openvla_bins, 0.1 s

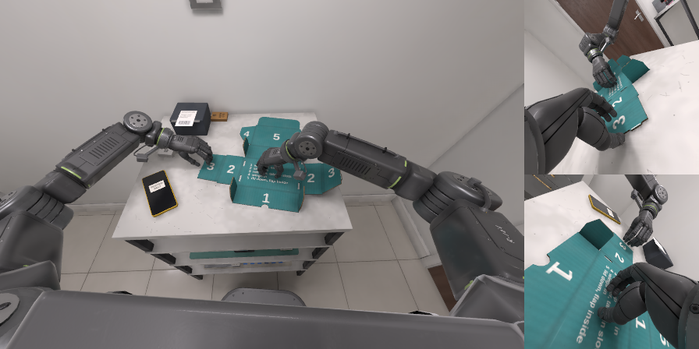R 26 -1 611, 2 53 84, -95 -25 18, 29, tips 13 19 105, 18 60 105, 3 60 105, -10 59 102, -23 62 92. L -196 -39 628, 34 56 75, -94 17 30, 28, tips 12 -19 104, 18 -60 105, 3 -60 105, -10 -60 102, -23 -62 92. Base. Camera 1358, 0 -59 -81

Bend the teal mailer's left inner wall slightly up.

128 128 128 128 128 128 79 128 129 128 128 128 128 128 128 128 128 128 128 128 128 128 132 129 128 128 128 128 88 128 128 128 128 128 128 128 128 128 128 128 128 128 128 128 128 128 128
